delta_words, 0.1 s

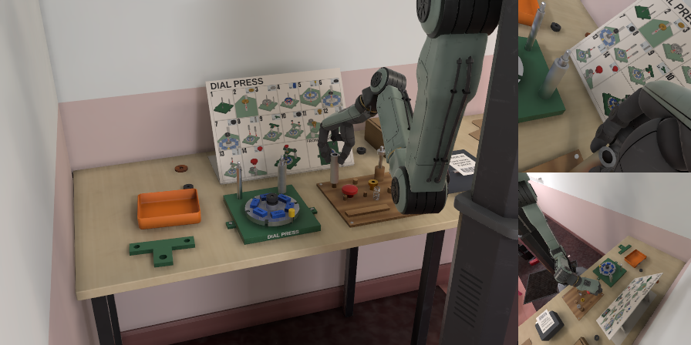R 202 704 1405, 0 100 0, -81 0 59, 14, tips 19 40 148, 31 73 150, 8 73 150, -13 49 74. Base. Camera 1588, -1 47 88, 100 1 0

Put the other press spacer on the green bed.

R left 14 up 26 near 11 tipaway 0 close 13t501515495i499492498m500492497r500501497 B500500500
